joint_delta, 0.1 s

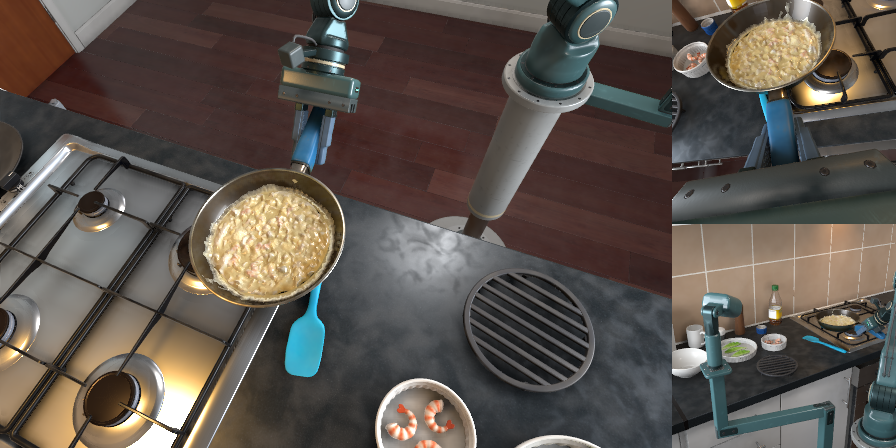R joints 49 30 103 -38 17 -38, 469 -287 117, 68 12 -73, 18 -98 1, 29. Camera 795 -27 601, -42 -29 -86, -48 87 -6

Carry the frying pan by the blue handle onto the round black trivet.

R471451593494457469471
